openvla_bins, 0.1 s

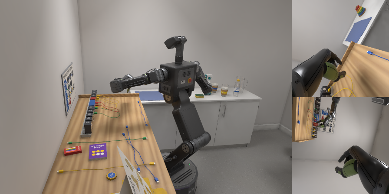R 305 -327 2204, -82 6 57, -57 -14 -81, 7, tips 15 31 124, 15 63 126, 7 43 74, -10 40 66, -21 39 60. L -167 -66 1982, -31 74 60, -23 55 -80, 13, tips 15 -27 125, 15 -66 126, 7 -44 74, -10 -40 66, -21 -39 60. Base. Camera 781, 3 -94 -35

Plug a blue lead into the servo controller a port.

128 128 128 128 128 128 18 128 128 128 128 128 128 128 128 128 128 128 128 128 128 128 132 131 133 135 136 136 36 128 128 128 128 128 128 128 128 128 128 128 128 128 128 128 128 128 128
